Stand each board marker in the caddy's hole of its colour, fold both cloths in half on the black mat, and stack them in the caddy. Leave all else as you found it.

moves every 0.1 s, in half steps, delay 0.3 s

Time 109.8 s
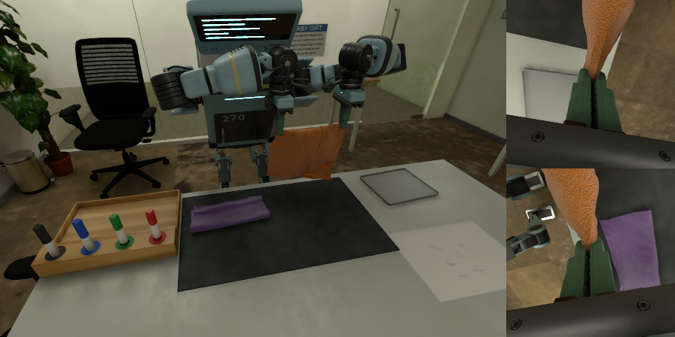C534 R519586436501600500518500402003e443547426 L571585446500600499482501598003e624547500

hold
hold
hold
hold
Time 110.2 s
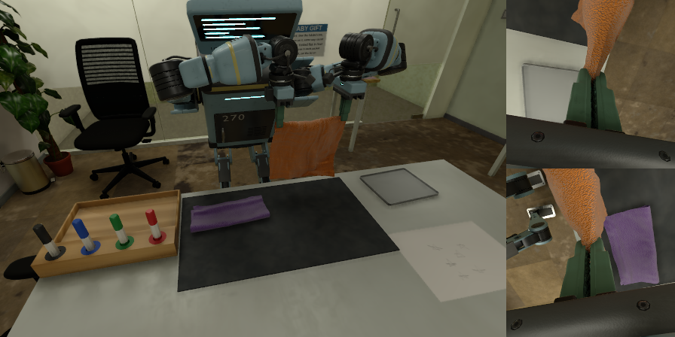C534 R519583437501600500518500402003e443544426 L571583447500600500482500598003e624547500

hold
hold
hold
R501510496 L501512496
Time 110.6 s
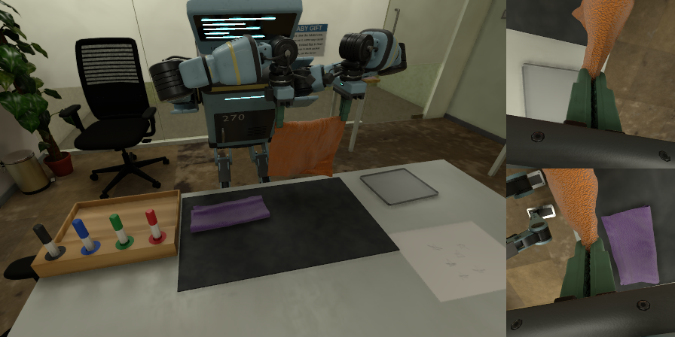C534 R519583437501600500518500402003e443544426 L571583447500600500482500598003e624547500

R501524489 L501524489
R503544481 L503542482
R505556472 L505556474
R506558463 L508560462
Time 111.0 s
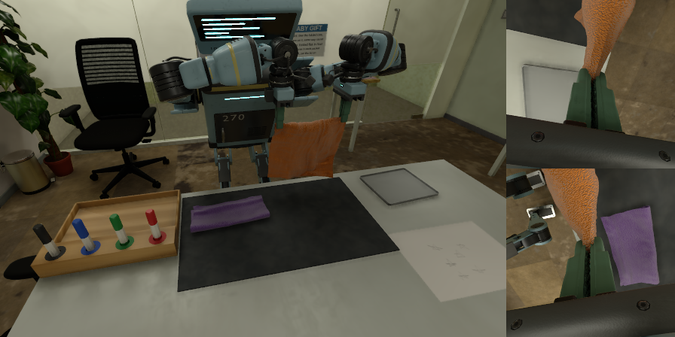C534 R519586436501600500518500402003e443546426 L571585446500600500482500598003e624548499

R508554454 L510554454
R510546445500498500500 L510546445
R512542439e510520497 L512542439e487506466
R513540434500500500500 L513540434
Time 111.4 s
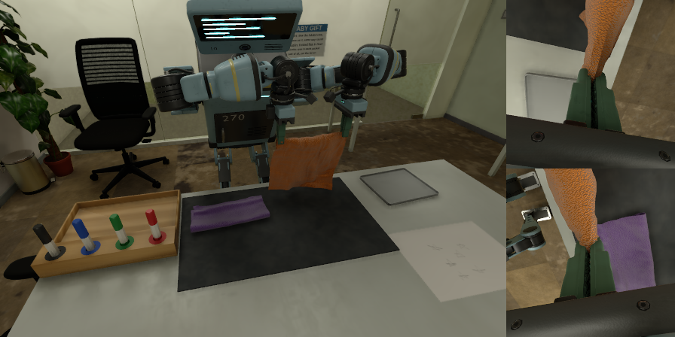C534 R520598428501600500518500402003e443553424 L572597438500600500482500598003e624553495

R512540432 L512540432
R513544434 L513544434
R512548437 L514550436
R511554441 L513554442
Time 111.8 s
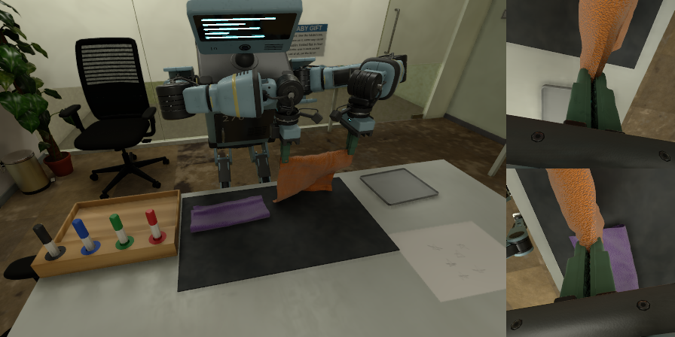C534 R523607414500600501518501402003e446559423 L575606424500600500481500598003e621555487

R512556445 L510556445e480516464
R509558450 L508558452
R507558459 L508558461
R505546472 L507548473
